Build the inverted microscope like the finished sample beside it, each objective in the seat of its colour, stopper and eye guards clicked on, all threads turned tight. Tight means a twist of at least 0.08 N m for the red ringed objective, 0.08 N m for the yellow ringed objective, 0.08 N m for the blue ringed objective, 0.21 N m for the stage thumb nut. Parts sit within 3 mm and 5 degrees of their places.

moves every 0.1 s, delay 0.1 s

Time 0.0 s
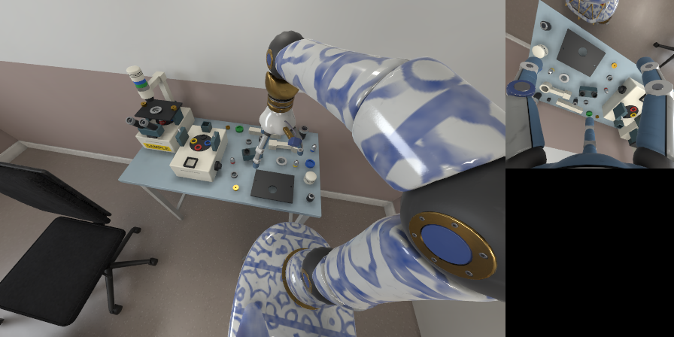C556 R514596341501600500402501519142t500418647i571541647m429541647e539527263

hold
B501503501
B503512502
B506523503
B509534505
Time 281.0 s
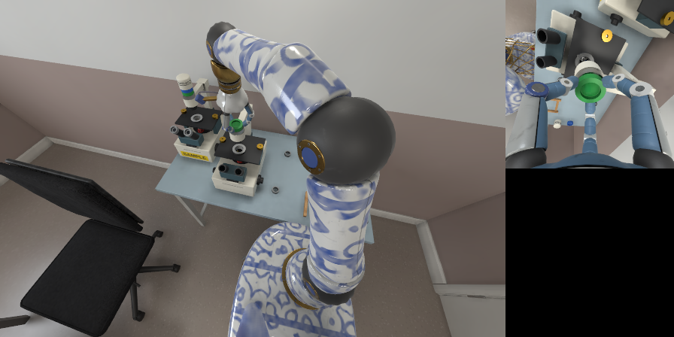C556 R484597370500599514542487590040t500473646i524515645m475515646e522535289

R501504502496500501500i470484483m531482481
R500505501
R500505501
hold
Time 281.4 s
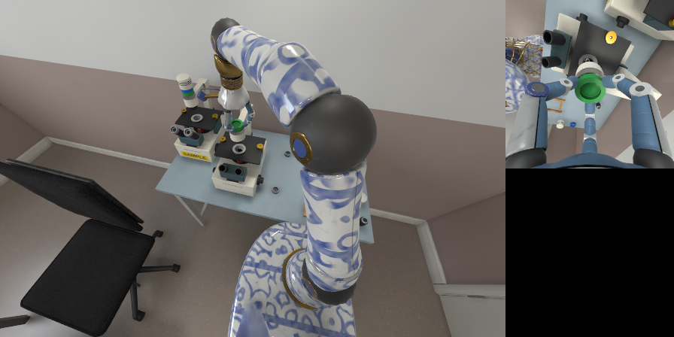C556 R484598370499600507542494591040t500473646i524515645m475515645e521536293

hold
R500503501
R500502500t500518493i477488489m524486488
Rt500506498i492495497m509495497
Rt500499500i500500501m500500501
Rt500499500i501500500m499500500
Rt500499500i501501500m499500500
Rt500498500i501501500m499501500
Rt500494500i504502500m496502500
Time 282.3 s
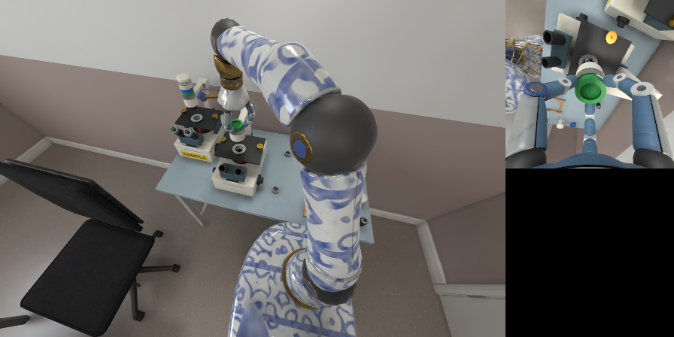C556 R484598370499600507542494591045t500471646i527516646m473516646e522536293

Rt500491500i508504500m493504500
Ri507503500
Ri504502500m497501500
hold
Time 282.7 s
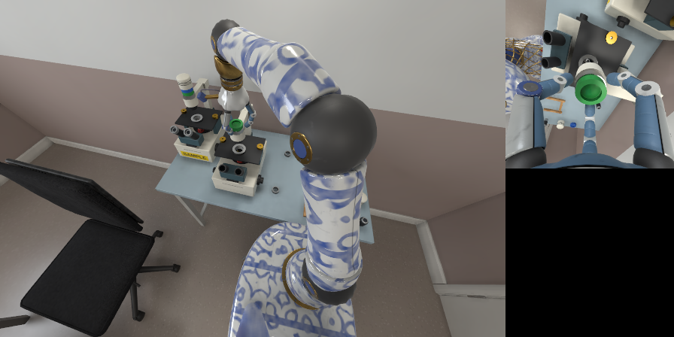C556 R484598370499600507542494591061t500462646i534520646m466520646e522536293

hold
R501493500
R502485499
R506480498500502500500
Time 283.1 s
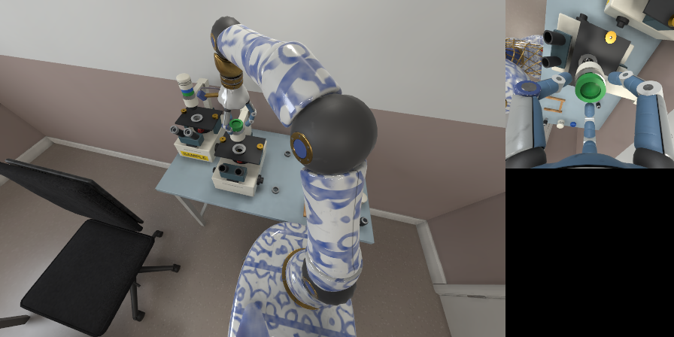C556 R484596370499600507542494591062t500461646i534520646m466519646e522536293

R513480498500504500500t500499500m499501500
R525491497499507501500
R535505496499510501500
R542516496499512500500
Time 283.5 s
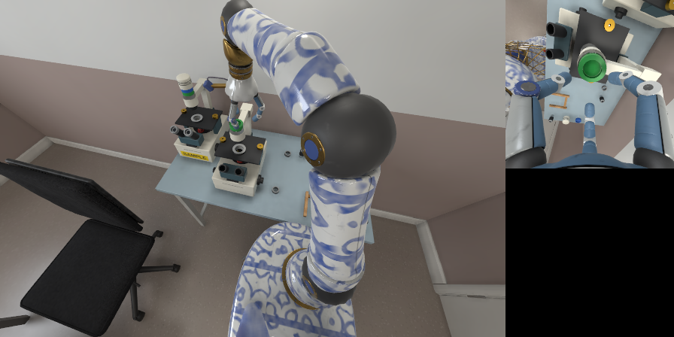C556 R493591369498600507549495587063t500461646i534520646m465520646e525535290

R545522496499513500500
R546524496499513500500
R547523496499513500500
R546523496499513500500
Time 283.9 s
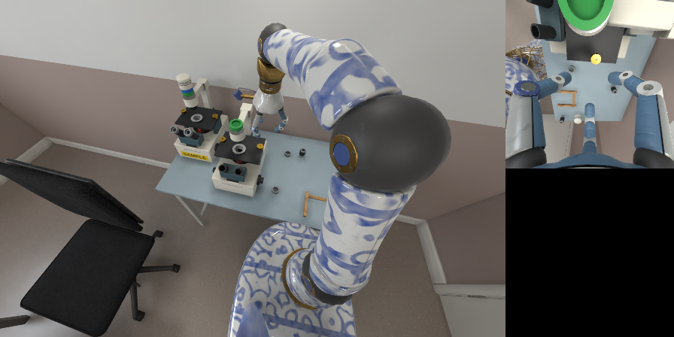C556 R515602366499600506567497574063t500461646i534520646m465520646e532531284

R546524495499514500500
R547524496499514500500
R547523496499513500500
R547523496499513500500
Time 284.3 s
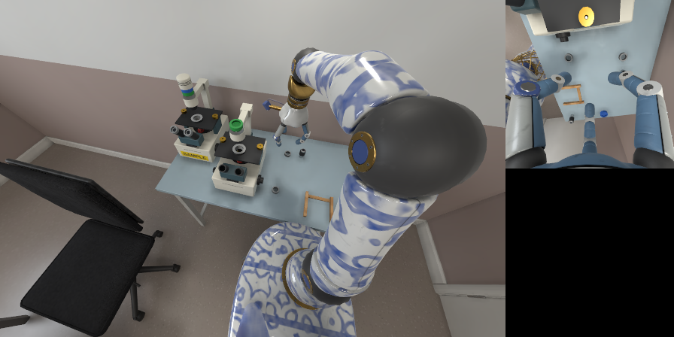C556 R533611365499600504580498560063t500461646i534520646m465520646e536530282

R546524496500513500500
R546524496500513500500
R547523496499514500500e504503511
R547524496499514500500
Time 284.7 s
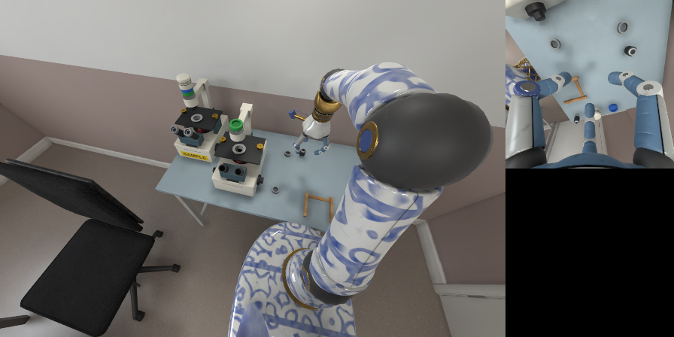C556 R554622362499600504590500543063t500461646i534520646m465520646e539531285

R546524496499513499500
R547523496500513499500
R546523496500513499500
R546524495499513499500
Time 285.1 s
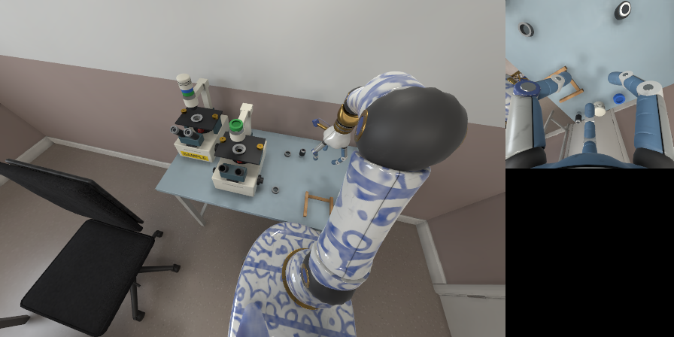C556 R575633360499600503597500524063t500461646i534520646m465520646e542534292

R546524496499514500500
R547524496500514500500
R547524496500513499500
R547523496500513499500
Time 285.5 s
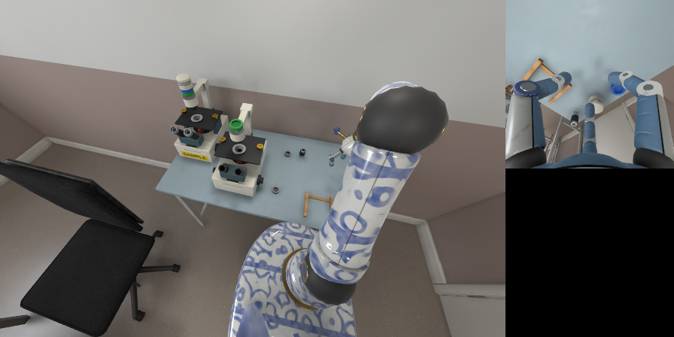C556 R595644358499600501600501503063t500461646i534520646m465520646e549539302

R546523496500513499500
R545523496500513500500
R542522496500512500500
R533521497499509499500
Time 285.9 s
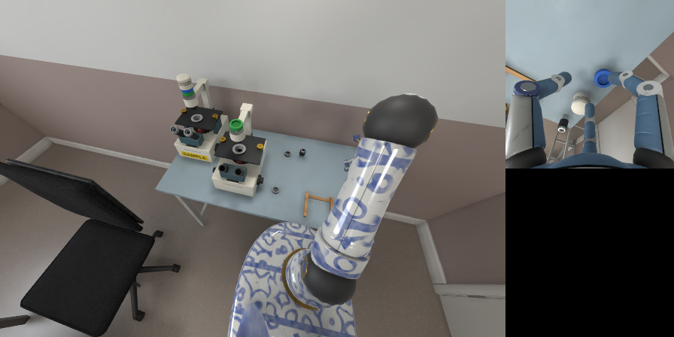C556 R617655356499600500598501481063t500461646i534520646m465520646e563551313

R522518498500506499500
R511512499501504499500
R503507499
R500504500
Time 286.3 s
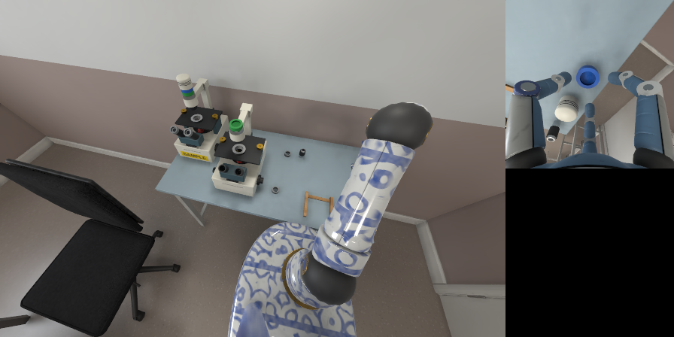C556 R624661355500600500597500475063t500461646i534520646m465520646e567555316

R500503500
hold
hold
R500500500
hold
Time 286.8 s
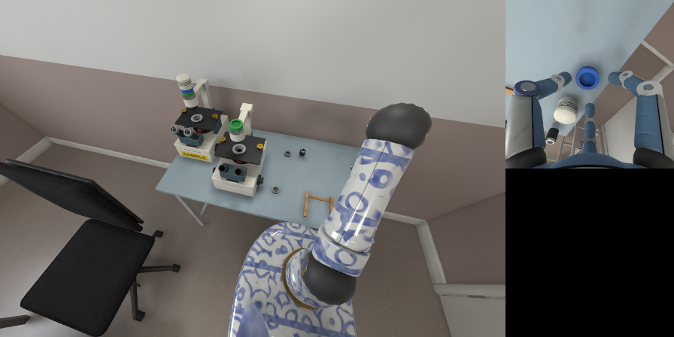C556 R624662355500600500597500475063t500461646i534520646m465520646e567555316

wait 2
R499507498
R498514497
R498518498
R498518499t500502500i499499500m502499500
